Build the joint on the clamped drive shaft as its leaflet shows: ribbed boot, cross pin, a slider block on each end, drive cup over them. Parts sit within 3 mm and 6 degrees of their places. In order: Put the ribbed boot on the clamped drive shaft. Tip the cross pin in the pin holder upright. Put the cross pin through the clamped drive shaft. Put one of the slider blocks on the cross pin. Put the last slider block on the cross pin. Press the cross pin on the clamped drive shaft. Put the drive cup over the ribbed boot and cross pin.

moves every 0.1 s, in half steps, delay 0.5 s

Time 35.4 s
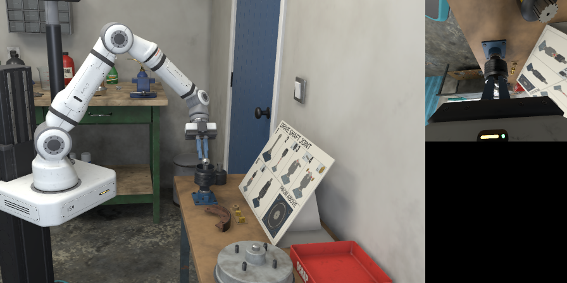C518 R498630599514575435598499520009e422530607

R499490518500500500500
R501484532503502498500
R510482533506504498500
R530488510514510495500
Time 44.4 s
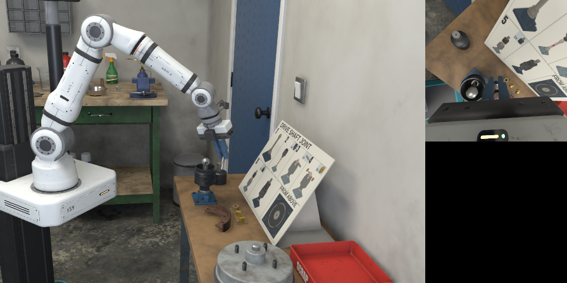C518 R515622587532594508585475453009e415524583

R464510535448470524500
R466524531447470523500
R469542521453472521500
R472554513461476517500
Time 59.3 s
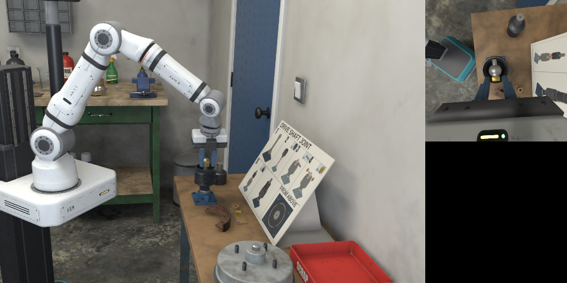C518 R501629582496597526598499519028e423528578

hold
hold
hold
hold
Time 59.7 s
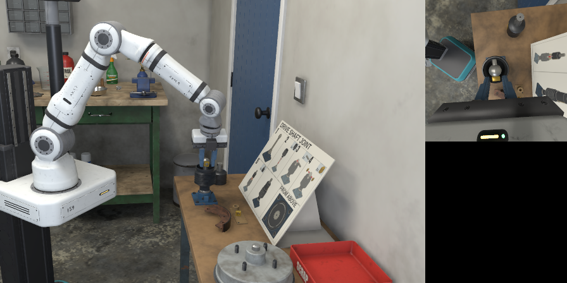C518 R501629582496597526598499519028e423528578

hold
R500490497
R501480494
R503468488500502500500
R508468484503504500500
R517490477503506500500
R527520472506510501500
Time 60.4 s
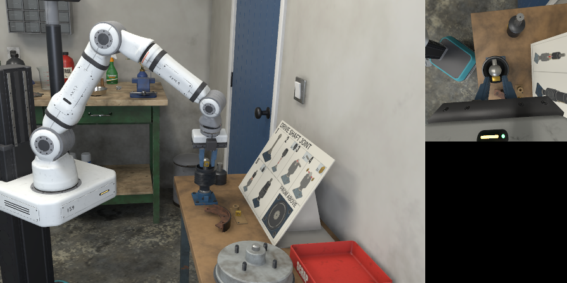C518 R501629582496597526598499519028e423528578

R541548464507516500500
R550562457510520500500
R555570450510522500500
R558574448510522500500
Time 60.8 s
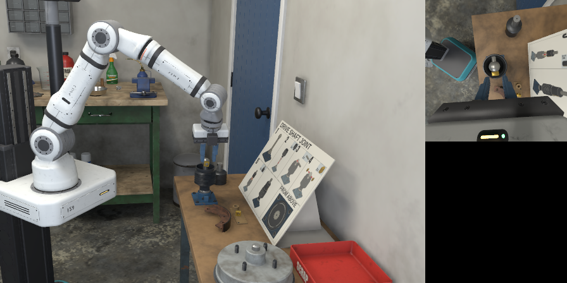C518 R502623580496596527598499518028e422527577

R558576448509524498500
R557574449509524498500
R552566456509520498500
R544554462507516500500
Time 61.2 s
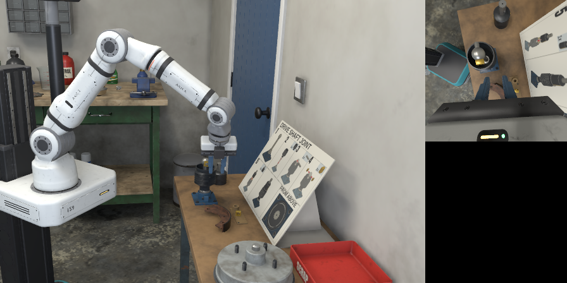C518 R511633572499595532600499507028e430533572

R531536474504512499500
R518522484502508499500
R507510492
hold
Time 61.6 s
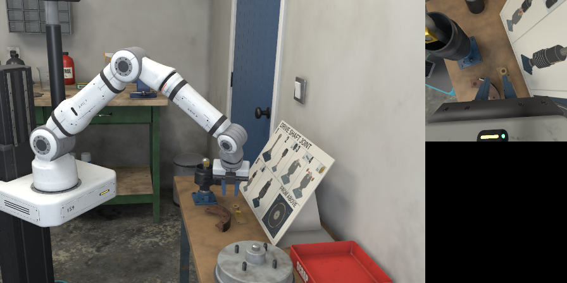C518 R521646564504593538600499493028e442546564

hold
hold
hold
R500504503500502500500
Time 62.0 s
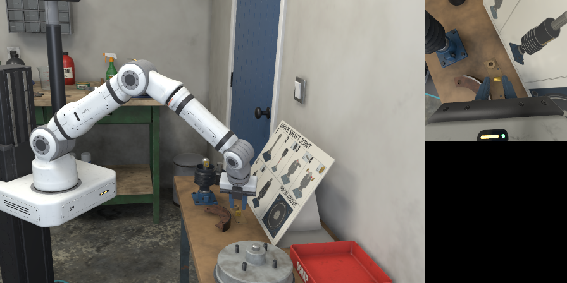C518 R528655558507591541599499484028e448554559

R502512506
R503520510
R502526513
R501524512
R500518507
hold
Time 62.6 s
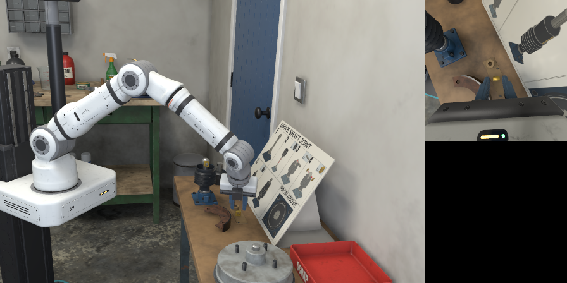C518 R528655557508591541599499483028e448555559

hold
hold
R498500501500500500473
hold
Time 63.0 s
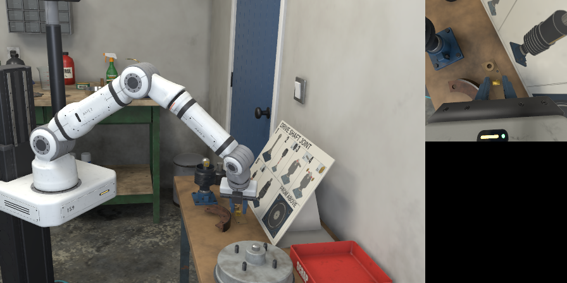C518 R529660560508591541599499483028e450557560

hold
R500498500
hold
hold
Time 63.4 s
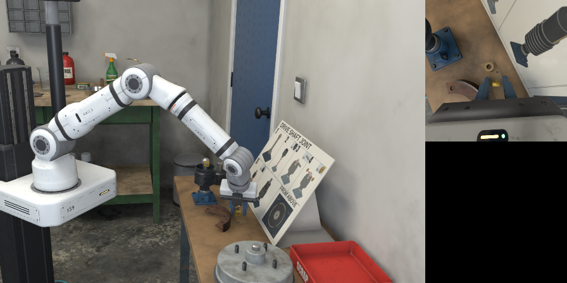C518 R529661560508591541599499483028e450557560

hold
hold
R500488500
R500472503
R494448515503498500500
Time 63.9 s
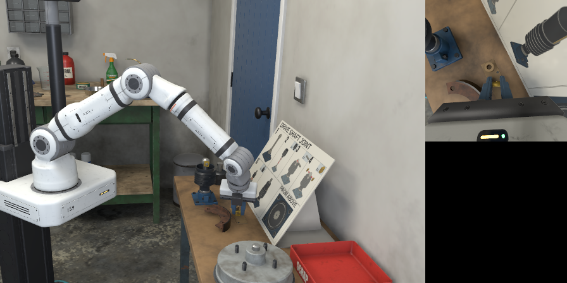C518 R529661560508591541599499483017e450557560

R487430532507496500500
R478416554512492499500
R470414573514488499500
R464416585518486501500
R460418586521486501500
R453420586524484502500
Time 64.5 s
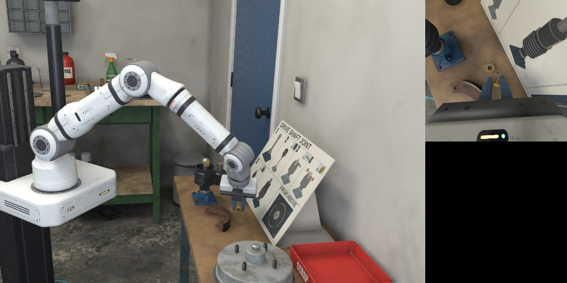C518 R528656561508591541599499483017e449554561

R445428587527480499500
R437442583530478500500
R433462571533476500500
R433488551531476501500
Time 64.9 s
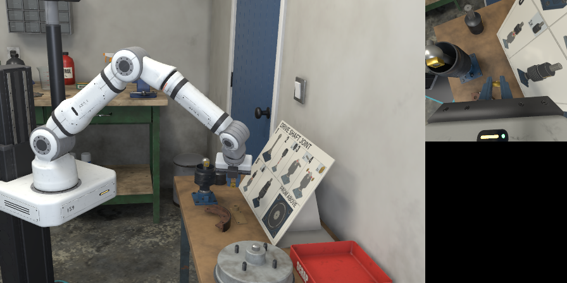C518 R523640574505587549599500490017e441544566

R437510533528478501500
R452518516523486500500
R469516506516492501500
R486510501
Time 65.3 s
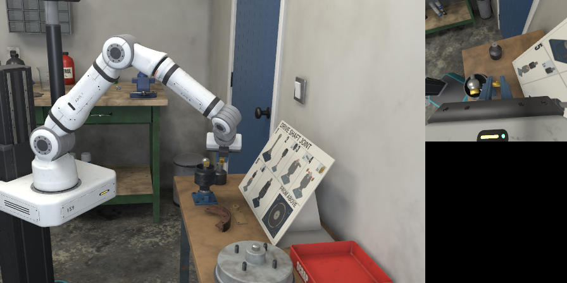C518 R512625591498577564600501503017e434537571

R496506501503496500500
R498500501500498500500
hold
hold
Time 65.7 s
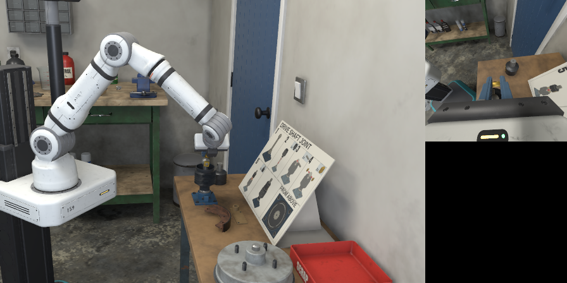C518 R500626599487564576599499517017e433536571

hold
hold
hold
hold
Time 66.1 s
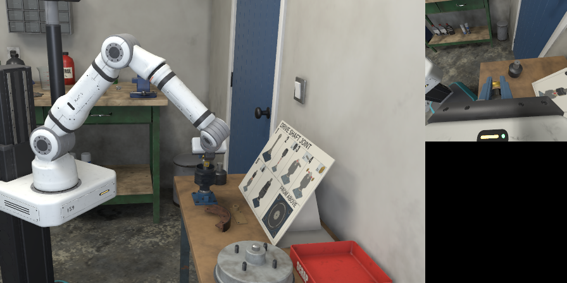C518 R498627599485561578598499519017e434537570

R500500497503500500500
R501500492
R502500489
R502500489
R501504494492500499500
R500508497483500498500
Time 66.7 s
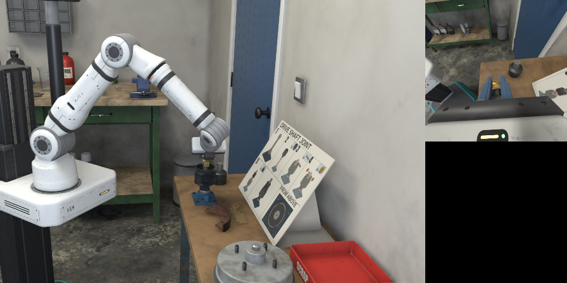C518 R498627599485561578598499519017e434537570

R500508500472500496500
R499506498462500493500
R499506498458500491500
R500504500458500491500
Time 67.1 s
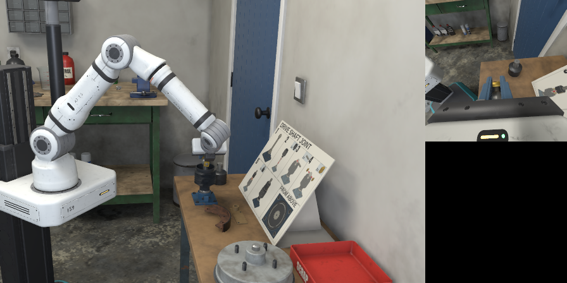C518 R498627597485560578598499519017e434537569

R500504497462500493500
R500502497465500494500
R502502496478500497500
R501500494
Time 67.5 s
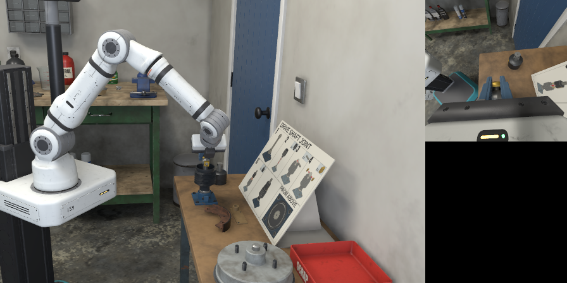C518 R498628596488576564598500519017e431534573

R503500490
R502498489
hold
R500500497
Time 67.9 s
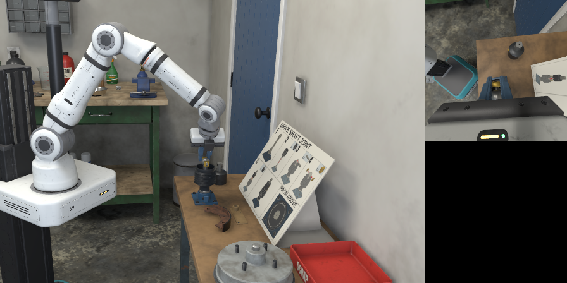C518 R498629596492589546598499519017e425529579

hold
hold
hold
hold
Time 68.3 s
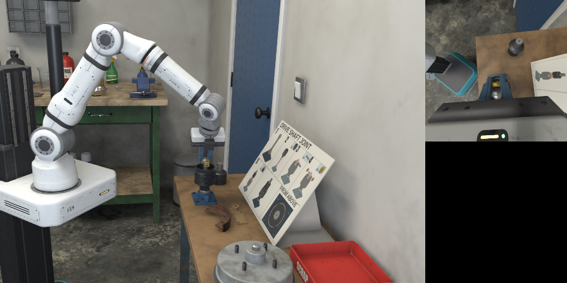C518 R499629594492591542598500519017e424529579

hold
hold
hold
hold
hold
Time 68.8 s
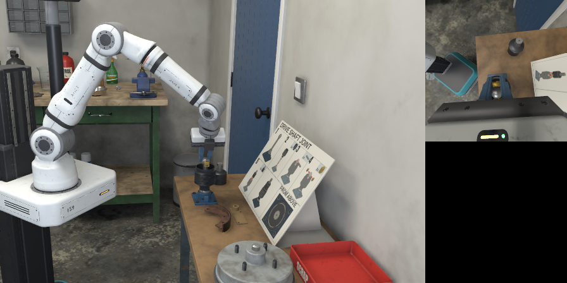C518 R499629594492590542598500519017e425529579

R500500500500500500511
hold
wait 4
R499488496
R500476490500500500539
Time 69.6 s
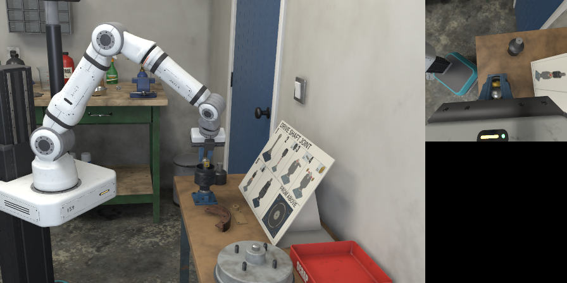C518 R499629594492590542598500519022e425529579

R502464483500508497500
R503464480503520498500
R498474484505538496500
R496490491508552494500
R494498495510560493500
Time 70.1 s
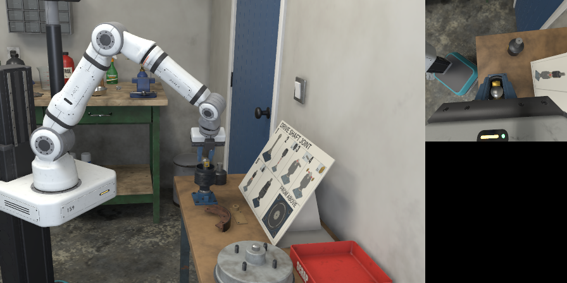C518 R499628594492590542598500519028e424529579

R494500495510562493500
R494500495508562494500
R494502495508562494500
R494502495510562493500
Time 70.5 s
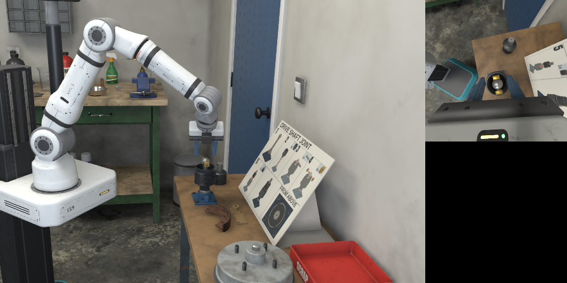C518 R499622590502589545600497501053e419526577

R494500495510562493500
R494500495508562494500
R494500495508562494500
R494502495508562494500
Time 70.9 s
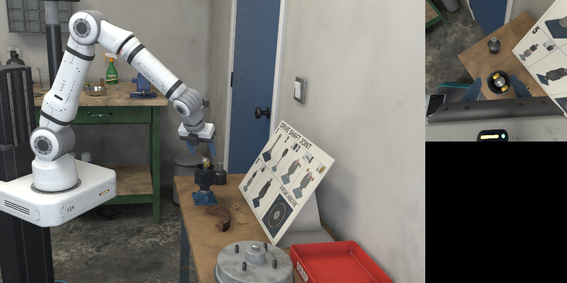C518 R498622590526586545591494459067e409521578

R494502495510562493500
R496504495508558494500
R502508496506550495500
R514520499505532496500
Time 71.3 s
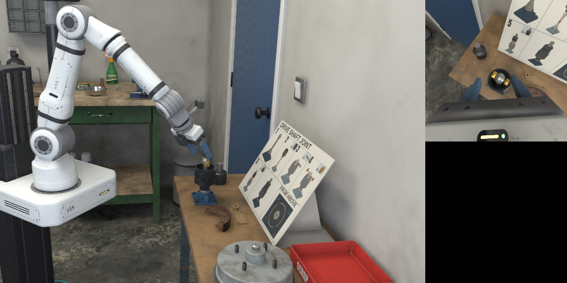C518 R497622588547581534565494425067e399517580

R522530503502514499500
R527532502500504500500
R522524503500500500479
R512512503
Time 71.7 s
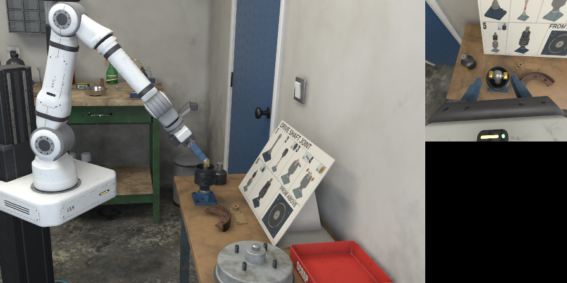C518 R496623588561577517529498404067e392516583

R504504502
hold
hold
R500500500500500500497
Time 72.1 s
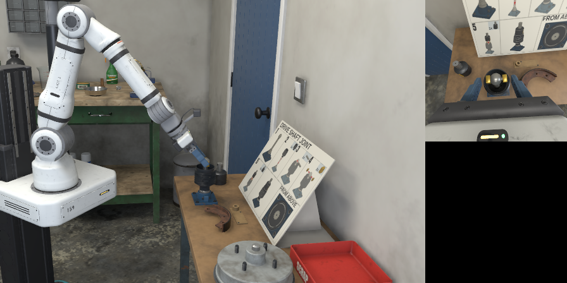C518 R500628588564576512519499402067e397517584

hold
hold
R500500500500500500514
hold
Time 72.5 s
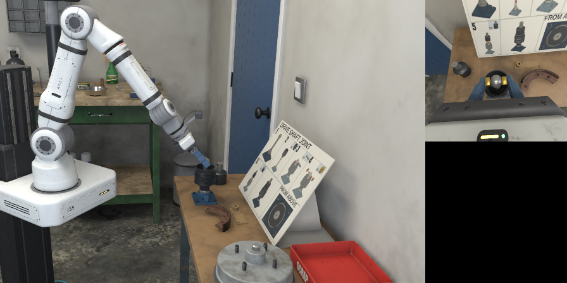C518 R501629588563576512519499402046e400518584

hold
hold
hold
hold
R492490499
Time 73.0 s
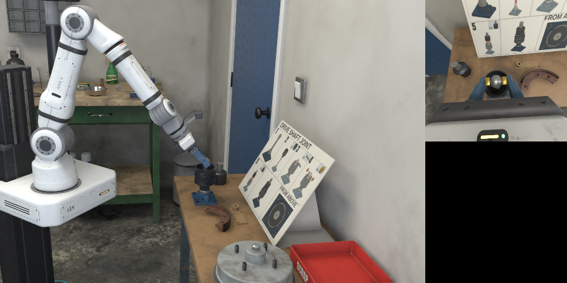C518 R501630588563576512519499402049e400518584

R484480499502500499500
R474464499
R471460505502496499532
R484464522500490497500
R502478546501484494500
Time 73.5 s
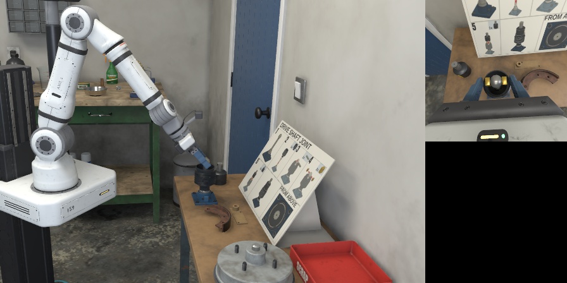C518 R501630588563576512519499402060e400518584

R525494576501476492500
R534508595502470489500
R539528601501468492500
R537548595501470494500
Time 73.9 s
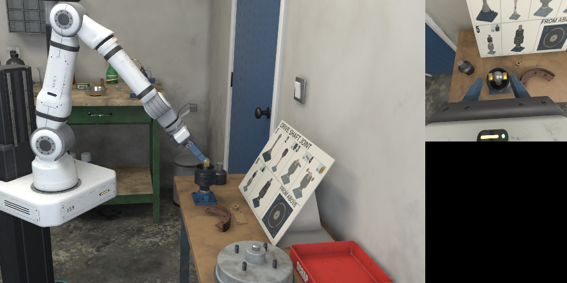C518 R496623589564576514521500402067e392516584

R533570583499476498500
R525586566498482501500
R517590549498488507500
R511584532499492508500
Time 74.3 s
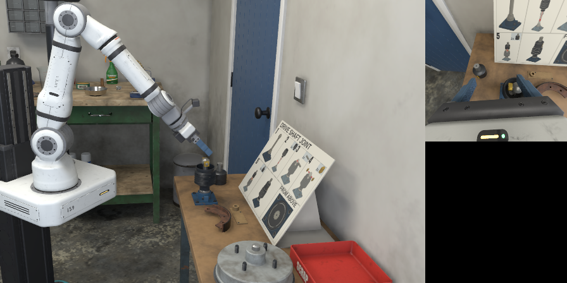C518 R500622604565572525537499407092e394516586

R506562518498494507500
R502540509
R501518504500498503500
R501506502501500502500
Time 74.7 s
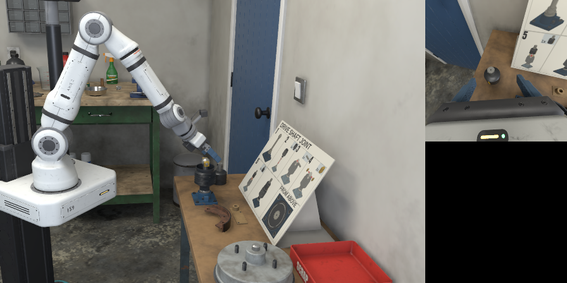C518 R506636620561572534551498414092e411522591

hold
hold
hold
R505510504
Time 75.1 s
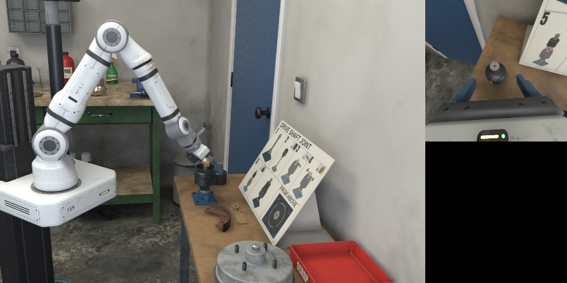C518 R508648623556575535554499416092e422528594

R514520509
R526538518
R534546522500500500460
R529542518500500500460
R521528511500500500460
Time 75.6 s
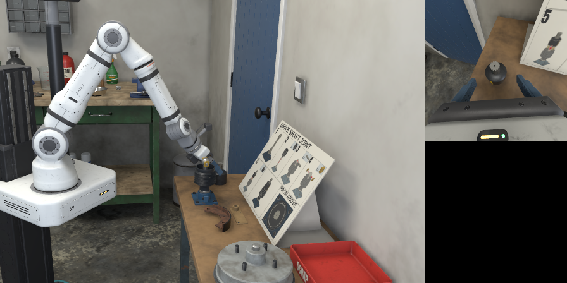C518 R508648623556575535554499416092e423528594

R509512506499500498460
R504504502499500498460
R500500500500500500460
R500498500500500500460
